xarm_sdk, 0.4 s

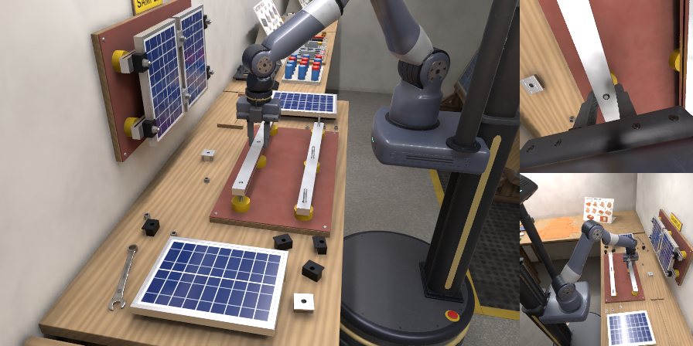R 494 279 90, 0 0 -100, -100 -1 0, 30. Base. Camera 288 1271 604, 17 -84 -52, -98 -20 1
arm.set_servo_cartesian([493.9, 278.9, 89.6, -180.0, -0.3, -89.3])
arm.set_gripper_position(231)
base.move(0.0, 0.0, 0.0)

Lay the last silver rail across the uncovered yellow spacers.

arm.set_servo_cartesian([494.2, 278.3, 59.3, -179.8, -0.2, -89.3])
arm.set_gripper_position(169)
base.move(0.0, 0.2, 0.0)
